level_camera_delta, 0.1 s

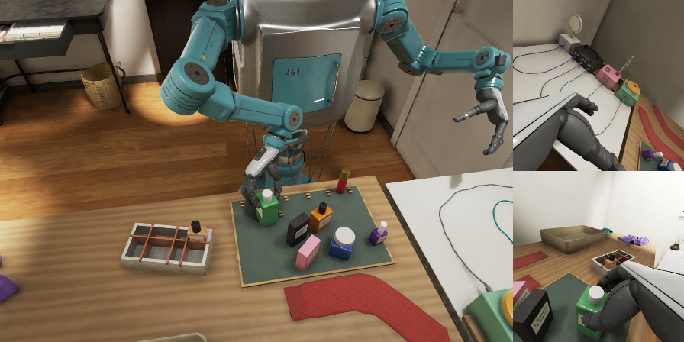R 29 703 546, 22 84 -50, -92 0 -39, 40, tips 14 19 124, 21 74 125, 4 74 125. L 586 595 682, -73 41 -55, -69 -44 58, 96, tips 15 12 123, 21 -106 124, 4 -106 125. Base. Camera 802, 0 74 68, 100 0 0

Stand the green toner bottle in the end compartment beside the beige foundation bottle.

R489477492500504500485t502518496i500488497m500493498 L500500500 B500500500
